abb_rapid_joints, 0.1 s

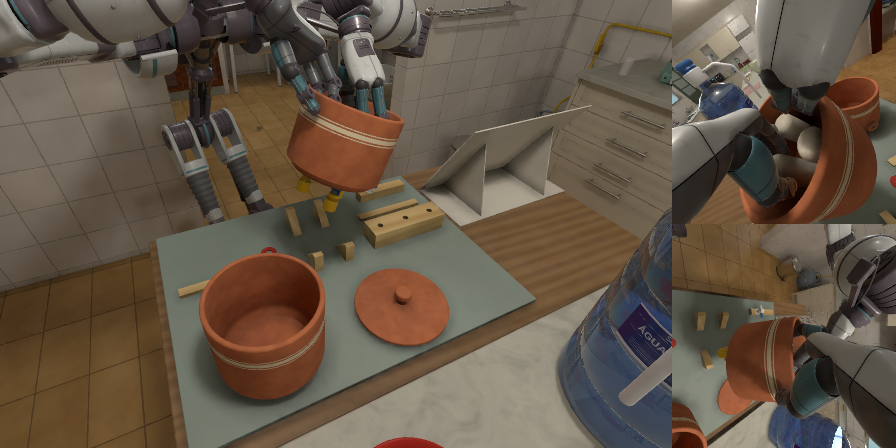R joints 130 50 -83 106 96 -67 -58, 751 -141 402, 65 -15 -74, -15 94 -32, 2, tips 23 49 152, 30 72 153, 6 72 157. L joints 111 31 -68 108 60 -86 53, 741 -26 324, 4 -4 -100, -95 32 -5, 39, tips 22 -29 153, 31 -87 154, 4 -91 155. Torso joints 462. Base. Camera 1229 -544 656, -56 53 -64, 68 74 2
T_ROB_R: MoveAbsJ [129.8,50.0,-82.8,106.4,96.1,-67.5,-58.5], vmax, fine, tool0;
T_ROB_R: g_MoveTo 2.2;
T_ROB_R: Set_thumb [22.9,49.3,151.6];
T_ROB_R: Set_index [29.8,71.9,153.0];
T_ROB_R: Set_middle [6.0,71.8,156.8];
T_ROB_L: MoveAbsJ [110.5,31.3,-67.6,107.6,60.2,-85.9,52.9], vmax, fine, tool0;
T_ROB_L: g_MoveTo 39.0;
T_ROB_L: Set_thumb [21.8,-29.5,152.8];
T_ROB_L: Set_index [31.3,-86.8,154.1];
T_ROB_L: Set_middle [4.0,-90.9,154.7];
Set_torso [462.1];
Set_base [0.0,0.0,0.0];

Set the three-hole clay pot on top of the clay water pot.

T_ROB_R: MoveAbsJ [127.1,53.0,-79.9,105.6,100.3,-62.1,-62.9], vmax, fine, tool0;
T_ROB_R: g_MoveTo 0.0;
T_ROB_R: Set_thumb [25.7,75.4,139.8];
T_ROB_R: Set_index [29.5,57.5,147.0];
T_ROB_R: Set_middle [6.7,54.0,148.3];
T_ROB_L: MoveAbsJ [115.4,28.1,-70.2,104.9,59.7,-92.9,52.0], vmax, fine, tool0;
T_ROB_L: g_MoveTo 24.4;
T_ROB_L: Set_thumb [26.2,-60.2,143.3];
T_ROB_L: Set_index [30.2,-69.2,149.3];
T_ROB_L: Set_middle [5.2,-78.1,151.3];
Set_base [0.0,-0.1,0.0];
